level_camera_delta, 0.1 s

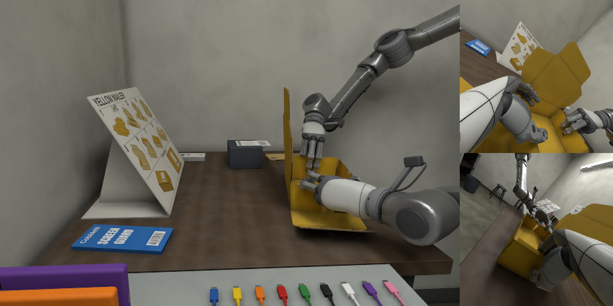R 246 276 873, -17 95 -26, -23 -29 -93, 7, tips 17 37 131, 25 59 134, 6 62 134, -11 47 60. L 228 238 665, 11 18 98, 99 5 -12, 57, tips 13 -14 134, 26 -87 136, 7 -88 136, -10 -44 72. Base. Camera 315, 0 26 97, 100 -1 0

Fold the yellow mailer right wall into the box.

R501514501504501499493t498507498i498493497m500491497r500499501 L500506499500500499503t499502500i499500500m498500500r500500500
